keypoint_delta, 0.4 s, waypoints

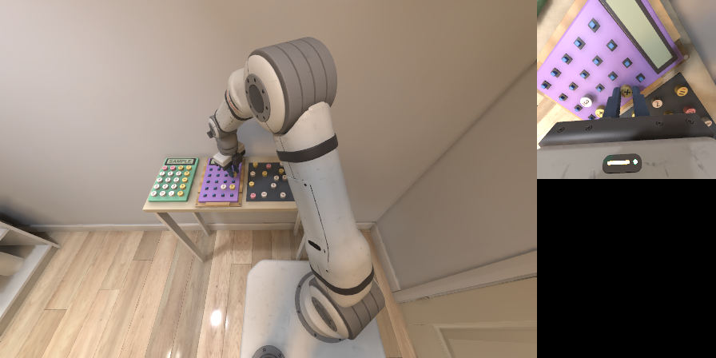R -137 581 489, 0 100 1, 60 0 80, 19. Camera 629, 0 79 62, 100 0 0

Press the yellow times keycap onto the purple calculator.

R500501500494501492506500508
